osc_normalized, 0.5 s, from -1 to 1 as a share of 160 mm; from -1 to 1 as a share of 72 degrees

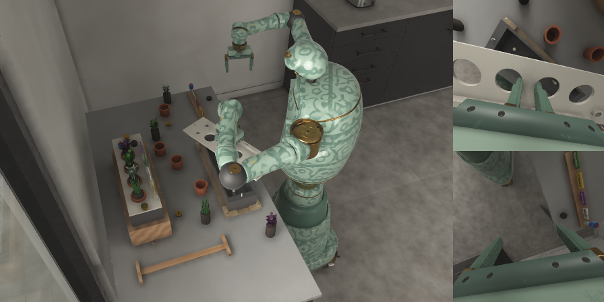R 399 -386 223, 0 0 -100, 95 30 -1, 110. L 349 175 223, -1 1 -100, 83 -56 -1, 24. Base. Camera 159 1329 1438, 12 -68 -72, -98 -17 0

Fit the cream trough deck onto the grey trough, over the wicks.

[0.000, 0.000, 0.000, 0.000, 0.000, 0.000, -1.00, -0.104, -0.235, -0.513, 0.000, 0.005, -0.333, 0.99, 0.000, 0.000, 0.000]
